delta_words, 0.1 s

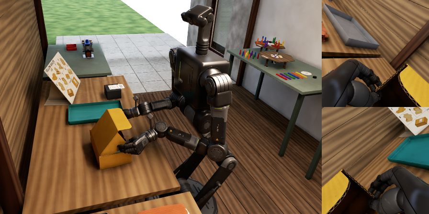R -255 814 1260, -57 34 -75, -79 1 61, 5, tips 15 36 125, 25 57 125, 6 56 126, -10 43 56, -22 41 51. L -160 810 1041, -94 32 7, 8 1 100, 1, tips 14 -39 124, 23 -55 126, 5 -54 125, -10 -43 56, -22 -42 51. Base. Camera 1728, 2 48 87, 100 -5 0

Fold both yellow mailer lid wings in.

R near 1 tipaway 0 open 7t499496500i500505500m499505500r500500500l501499501 L down 4 away 1 cw 1 tipright 1 close 1t502482494i498512496m500511494r500500500l501501501 B500500500
